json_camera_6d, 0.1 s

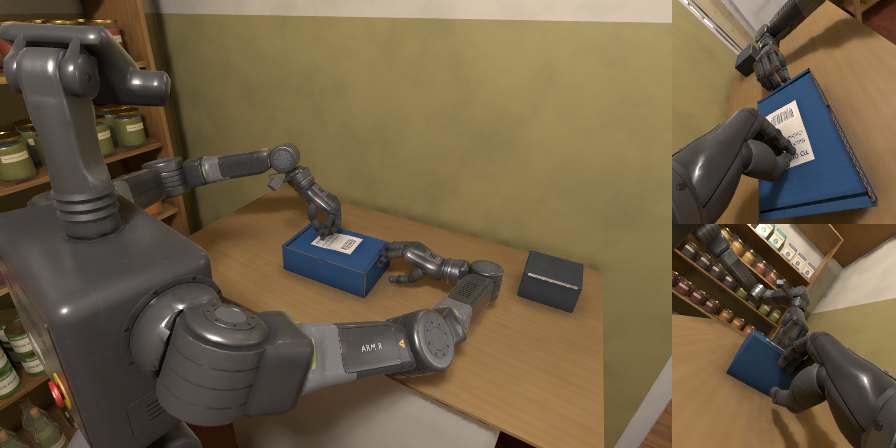R 127 114 933, -67 37 65, -55 -83 -9, 32, tips 15 23 124, 21 70 126, 4 70 125, -12 71 121, -28 72 110. L -32 28 1006, 0 87 50, -95 -16 28, 0, tips 12 -41 122, 23 -47 125, 3 -49 124, -12 -51 122, -28 -53 109. Base. Camera 1469, 1 -87 -49
{"right": {"position": [0.127, 0.114, 0.933], "rotation": [-0.502, 0.418, -0.757, -0.549, -0.831, -0.095], "gripper": 0.032, "thumb": [0.015, 0.023, 0.124], "index": [0.021, 0.070, 0.126], "middle": [0.004, 0.070, 0.125], "ring": [-0.012, 0.071, 0.121], "little": [-0.028, 0.072, 0.110]}, "left": {"position": [-0.032, 0.028, 1.006], "rotation": [-0.324, 0.471, -0.821, -0.946, -0.159, 0.282], "gripper": 0.000, "thumb": [0.012, -0.041, 0.122], "index": [0.023, -0.047, 0.125], "middle": [0.003, -0.049, 0.124], "ring": [-0.012, -0.051, 0.122], "little": [-0.028, -0.053, 0.109]}, "base": [0.000, 0.000, 0.000]}

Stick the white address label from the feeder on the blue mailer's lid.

{"right": {"position": [0.127, 0.114, 0.934], "rotation": [-0.502, 0.417, -0.758, -0.549, -0.831, -0.094], "gripper": 0.032, "thumb": [0.015, 0.023, 0.124], "index": [0.021, 0.071, 0.126], "middle": [0.004, 0.070, 0.125], "ring": [-0.012, 0.071, 0.121], "little": [-0.027, 0.072, 0.110]}, "left": {"position": [-0.030, 0.034, 1.008], "rotation": [-0.324, 0.467, -0.823, -0.946, -0.165, 0.279], "gripper": 0.000, "thumb": [0.012, -0.041, 0.122], "index": [0.024, -0.052, 0.126], "middle": [0.003, -0.051, 0.126], "ring": [-0.012, -0.051, 0.122], "little": [-0.028, -0.053, 0.109]}, "base": [0.000, 0.000, 0.000]}
